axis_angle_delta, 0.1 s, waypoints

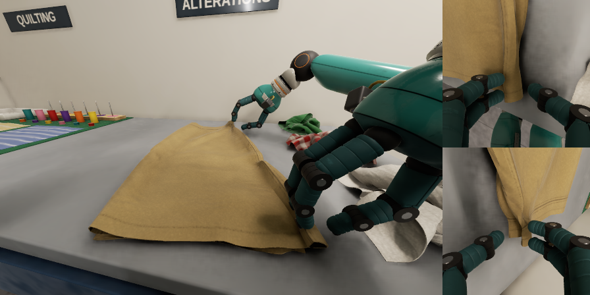R 651 -244 806, 48 54 -69, 28 65 70, 28, tips 0 -23 145, 12 22 146, -12 22 147. L 261 -166 797, 20 36 -91, -34 -85 -41, 27, tips 0 23 145, 12 -22 147, -12 -22 147. Base. Head -17 23. Camera 181 -27 923, 88 -27 -39, -30 -96 0

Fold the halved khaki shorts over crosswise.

right position: -0.5 -0.8 0.5; rotation: -0.92 0.11 0.37 0.4; gripper: 3.0; thumb: 0.0 -0.2 0.0; index: 0.0 0.3 0.0; middle: 0.0 0.3 0.0
left position: -0.3 -0.6 0.4; rotation: -0.98 0.18 0.06 0.5; gripper: 2.8; thumb: 0.0 0.2 0.0; index: 0.0 -0.2 0.0; middle: 0.0 -0.2 0.0
base: 0.0 0.0 0.0
head: 0.3 0.0
